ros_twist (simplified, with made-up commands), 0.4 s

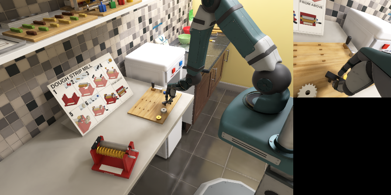R 515 5 903, 18 32 -93, 87 -49 0, 6, tips 15 31 124, 16 61 125, 7 43 73. Base. Camera -51 699 1585, 59 -55 -59, -72 -69 -8

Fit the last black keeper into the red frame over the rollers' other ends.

twist: {linear: {x: 0.000, y: -0.003, z: -0.020}, angular: {x: -0.02, y: 0.01, z: 0.02}}
gripper: {position: 0.008}
thumb: {thumb_x: 0.000, thumb_y: 0.002, thumb_z: 0.001}
index: {index_x: 0.000, index_y: 0.005, index_z: 0.001}
middle: {middle_x: 0.000, middle_y: -0.002, middle_z: 0.001}
cmd_vel: {linear: {x: 0.000, y: 0.000}, angular: {z: 0.000}}
